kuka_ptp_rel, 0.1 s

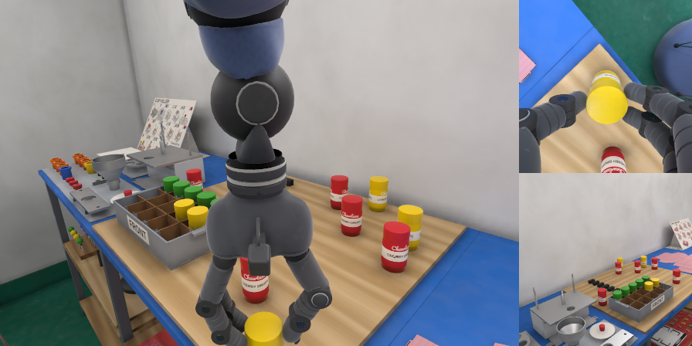R joints 125 65 -128 135 -76 5 11, 521 -380 97, 0 0 -100, -82 57 0, 39, tips 0 -32 177, 15 30 178, -15 30 178. Torso joints 621. Base. Camera 373 -635 388, 49 81 -32, 85 -53 -5

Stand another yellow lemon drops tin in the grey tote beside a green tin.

GRIP(23.4)
SET_thumb({thumb_x 0.0, thumb_y 5.5, thumb_z -1.3})
SET_index({index_x 0.0, index_y -2.6, index_z -1.3})
SET_middle({middle_x 0.0, middle_y -1.1, middle_z -0.8})
